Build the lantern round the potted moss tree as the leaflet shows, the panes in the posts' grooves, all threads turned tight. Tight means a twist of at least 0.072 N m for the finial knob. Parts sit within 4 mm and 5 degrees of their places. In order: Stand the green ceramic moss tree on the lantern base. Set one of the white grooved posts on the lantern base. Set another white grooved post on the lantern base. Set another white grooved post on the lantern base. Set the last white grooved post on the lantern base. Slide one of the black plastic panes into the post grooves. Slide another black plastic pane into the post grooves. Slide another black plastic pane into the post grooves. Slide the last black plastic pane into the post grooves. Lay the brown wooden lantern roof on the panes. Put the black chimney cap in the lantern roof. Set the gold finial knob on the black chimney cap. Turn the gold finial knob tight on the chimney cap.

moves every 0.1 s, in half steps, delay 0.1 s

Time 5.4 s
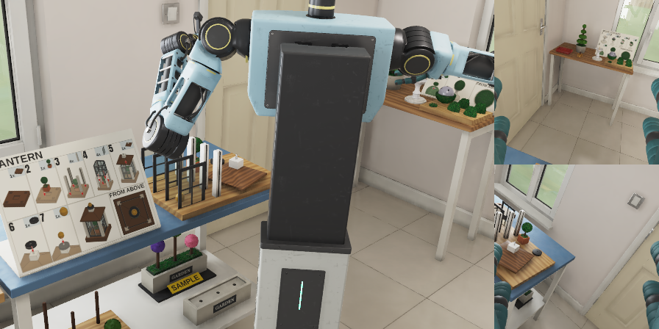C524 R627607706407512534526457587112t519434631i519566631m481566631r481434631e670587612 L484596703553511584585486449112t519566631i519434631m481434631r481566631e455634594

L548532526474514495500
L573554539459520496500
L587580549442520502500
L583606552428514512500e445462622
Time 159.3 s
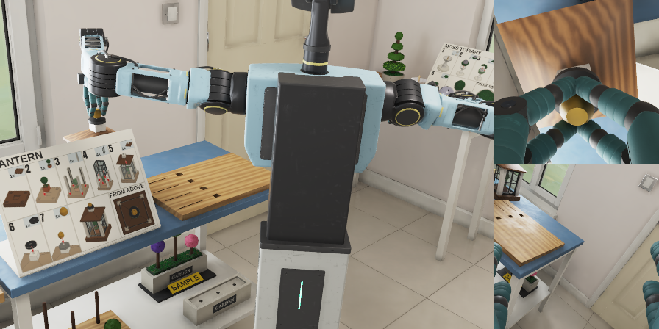C524 R627639706407512534526457587112t519434631i519566631m481566631r481434631e670620612 L392649680501600500547499412000t519505631i519494632m481494630r481506630e417600608

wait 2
Lt499493496i500513493m500510495r500490495
Lt499500498i500504496m500502498r500497498
Lt499508500i500494499m500493500r500506500
Lt499510501i500490500m500490501r500509501
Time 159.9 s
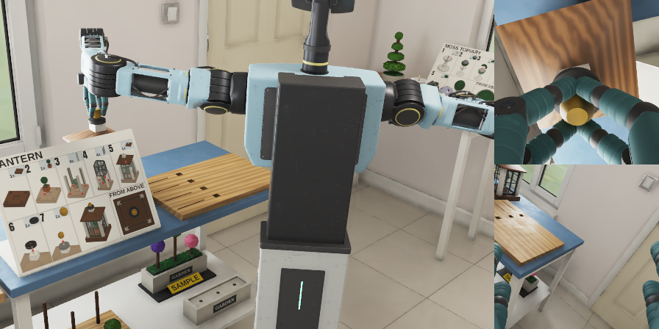C524 R627639706407512534526457587112t519434631i519566631m481566631r481434631e670620612 L392649680501600500547499412000t519507630i519493631m481493630r481507630e417600608

L501500498t500511501i500489500m500489501r500510501
Li500491500m500491501r500509501
Lt500502500i500497500m500497500r500504500
Lr500501500
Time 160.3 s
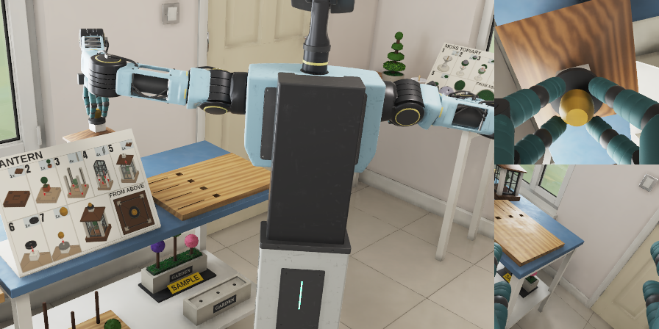C524 R627639706407512534526457587112t519434631i519566631m481566631r481434631e670620612 L392649680501600500547499412019t519518631i519482631m481482631r481517631e417600608

L501498498500476500500i500501500r500499500
L501498498499432502500t500499500i500501500m500501500
L501498498499392502500r500499500
L501500498499366502500
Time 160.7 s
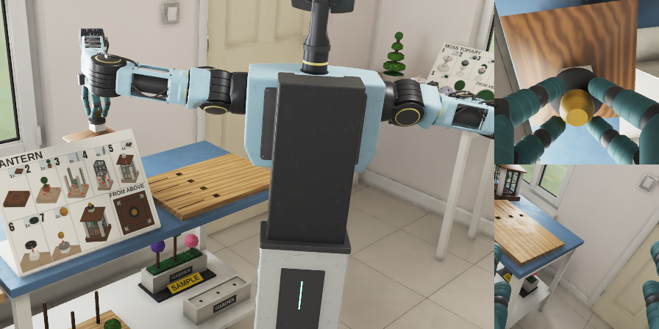C524 R627639706407512534526457587112t519434631i519566631m481566631r481434631e670620612 L392649680501600499570499428017t519516631i519483631m481483631r481517631e417600608

L501500498500356500500
L501500498500354500500
L501498498500352500500
L501498498499352502500
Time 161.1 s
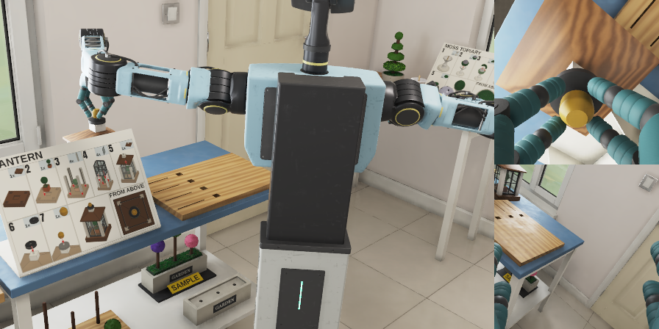C524 R627639706407512534526457587112t519434631i519566631m481566631r481434631e670620612 L392649680501600500600499500016t519516631i519484631m481484631r481516631e417599608

L501498496499352502500
L501498498499352502500
L501498498500352500500e499504502
L501500498500352500500
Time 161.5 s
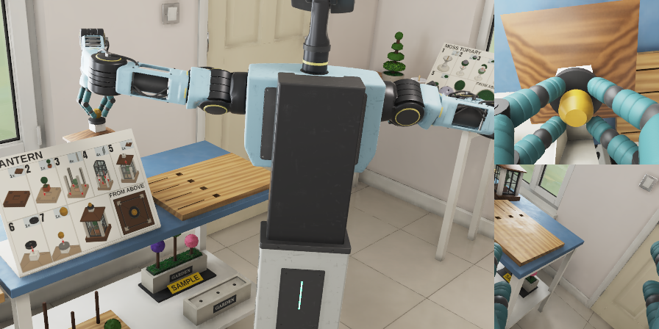C524 R627639706407512534526457587112t519434631i519566631m481566631r481434631e670620612 L392649680501600500567500574016t519516631i519484631m481484631r481516631e417599608

L501500498500352500500
L501500498499352502500
L501498496499352502500
L501498496499352502500
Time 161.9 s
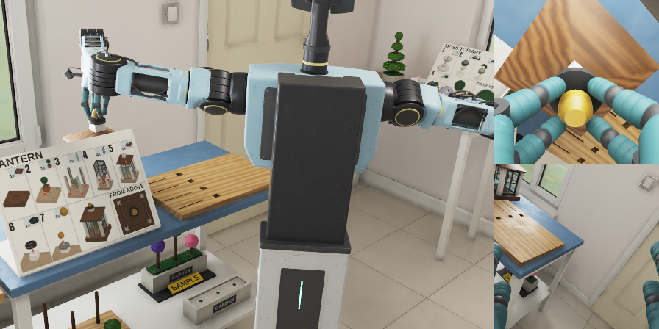C524 R627639706407512534526457587112t519434631i519566631m481566631r481434631e670620612 L392650680500600500492500600016t519516631i519484631m481484631r481516631e417599608

L501498496500352500500
L501500498500352500500
L501500498500354500500e498506506
L501498498498354499500
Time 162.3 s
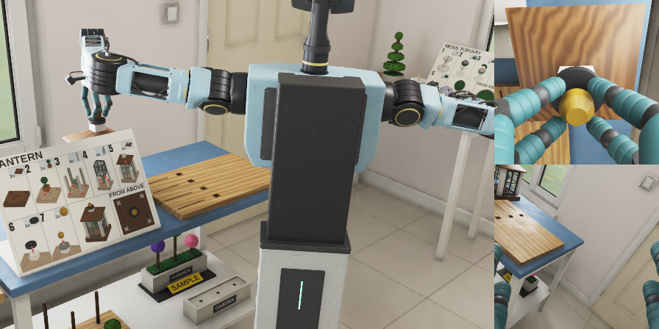C524 R627639706407512534526457587112t519434631i519566631m481566631r481434631e670620612 L392650680500600500421500562016t519516631i519484631m481484631r481516631e417599608

L501498498498352499500
L501498498500352500500
L501500498500352500500
L501498498500352500500
